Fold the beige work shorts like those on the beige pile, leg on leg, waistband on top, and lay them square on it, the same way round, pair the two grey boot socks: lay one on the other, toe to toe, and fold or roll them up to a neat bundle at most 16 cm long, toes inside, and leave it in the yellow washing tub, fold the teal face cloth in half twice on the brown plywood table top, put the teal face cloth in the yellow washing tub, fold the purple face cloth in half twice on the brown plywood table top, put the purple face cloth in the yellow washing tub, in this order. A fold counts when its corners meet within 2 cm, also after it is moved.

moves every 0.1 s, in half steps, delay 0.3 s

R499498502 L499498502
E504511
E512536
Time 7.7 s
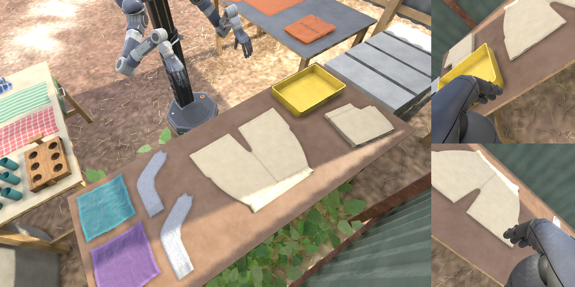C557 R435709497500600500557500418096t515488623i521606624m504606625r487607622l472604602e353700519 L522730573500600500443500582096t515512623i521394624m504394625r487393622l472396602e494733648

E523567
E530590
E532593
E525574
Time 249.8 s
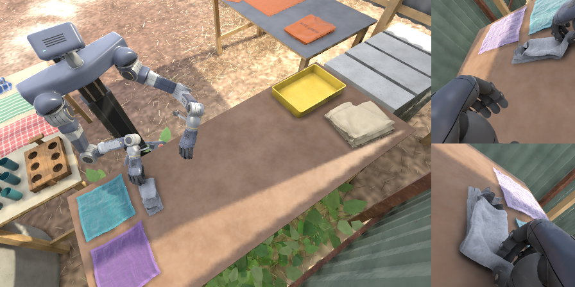C557 R371784379502596472507472404011t516539621i521563624m504566625r488563622l472565609e293765415 L440750403496600492542509590049t515485624i521421625m504421626r487421622l472419609e429733494

Rt500497501
Rm500499500r500499500l500499500
Rt500497501i500501500r499500500l501500500
R499504502t500496501i500502500m500500501r500503500l500503500
Rt500498500i500501500r500501500l500501500
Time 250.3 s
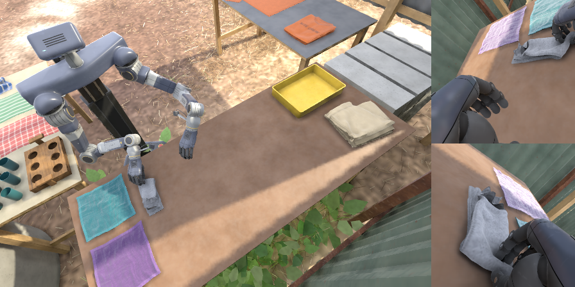C557 R371785379502596472507472404016t515534623i521564625m504566626r487562622l472564609e292765415 L440750403496600492542509590049t515485624i521421625m504421626r487421622l472419609e429733494

Rt500502500i500498500m500499500
R497502501t501506499i500496500m500497499
Rt501507498i500496499r500499500l500499500
R497502501t502514495i499491497m500495498r500498500l500498500
Rt502517493i499489496m500493497
R498504504t503524489i499484495m501491497
Rt504526486i500482493m501491497
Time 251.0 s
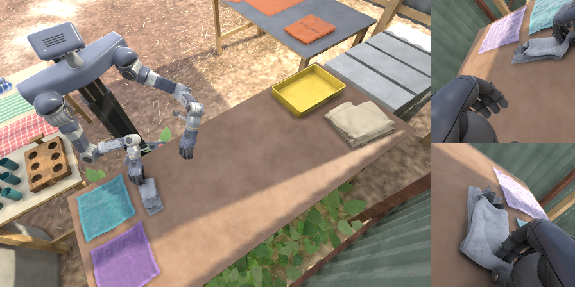C557 R371785379502596472507472404010t516539622i521562625m504565625r487561622l472563609e292765415 L440750403496600492542509590049t515485624i521421625m504421626r487421622l472419609e429733494

Rt504526486i500481493m501491497r500498500l500499500
Rt504526485i499480492l500498500
Rt504526485m500490496r500497499
Rt504527485i498479492
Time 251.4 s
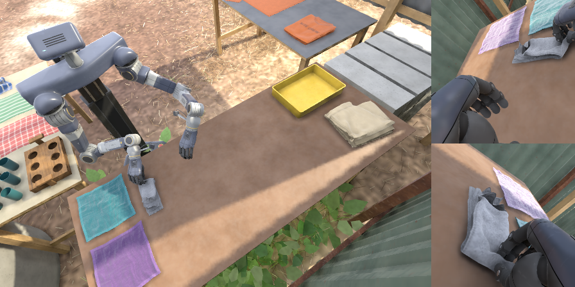C557 R371785379502596472506472404003t516544621i522561625m504562624r487560622l472561609e292765416 L440750403496600492542509590049t515485624i521421625m504421626r487421622l472419609e429733494

R498504504i498479492l500499500
Rm500489496r500498500
Ri497478491r500497500l500499500
Rt504527484
Rm501489496l500499500
Rt505528484
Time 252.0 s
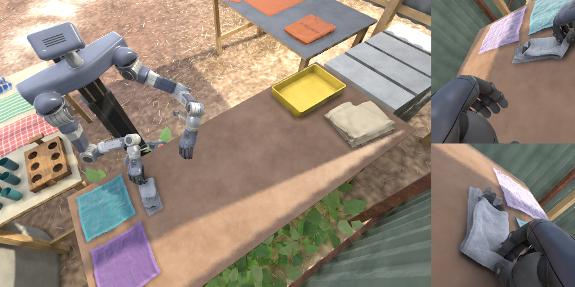C557 R371785379502596472506472404002t516545621i521562625m504562624r487558622l472559609e292765416 L440750403496600492542509590049t515485624i521421625m504421626r487421622l472419609e429733494

R497504501
Ri501477491
hold
Rm501488496r501498499l501499500
R499504502502500501500
Rt503529483m500488495l500499500
R499506502r500497500
